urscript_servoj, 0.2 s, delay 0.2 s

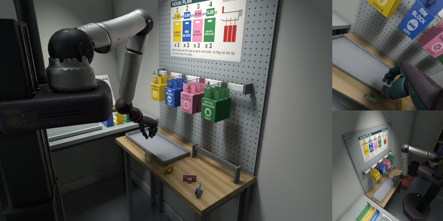R joints -41 75 13 112 34 -56 -6, 359 311 138, 10 7 -99, 96 26 12, 7, tips 15 36 124, 23 57 126, 6 58 125, -10 40 66, -21 39 59. Torso joints 913. Base. Camera 84 -668 606, 34 89 -31, 93 -35 0
servoj([-0.7216, 1.3059, 0.2284, 1.9554, 0.5882, -0.9747, -0.1084])
rq_move(237)
set_thumb([0.015, 0.036, 0.124])
set_index([0.023, 0.057, 0.126])
set_middle([0.006, 0.058, 0.125])
set_ring([-0.010, 0.040, 0.066])
set_little([-0.021, 0.039, 0.059])
set_torso([0.913])
set_base([0.000, 0.000, 0.0000])

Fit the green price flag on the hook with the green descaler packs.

servoj([-0.7396, 1.5425, 0.1832, 1.8111, 0.5233, -1.0379, -0.0698])
set_middle([0.006, 0.057, 0.125])
set_little([-0.022, 0.039, 0.060])
set_base([0.000, 0.000, -0.0001])
